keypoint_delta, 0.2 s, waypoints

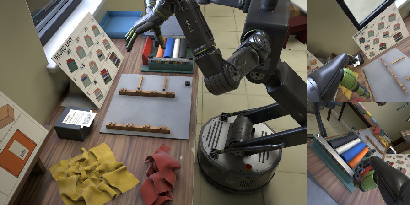R -20 737 1376, -1 100 0, 12 1 -99, 24, tips 15 27 124, 24 66 126, 7 67 125, -10 40 66, -21 39 60. L -49 500 845, -1 100 0, 99 1 -11, 96, tips 15 12 123, 21 -106 124, 4 -106 125, -13 -107 122, -28 -104 102. Base. Camera 829, -3 67 74, 100 5 0

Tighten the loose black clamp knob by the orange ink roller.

R500499499512500495489500506t500499500i500494500m500493500r500500500l500500499 L501500500499500499499499501 B500500500
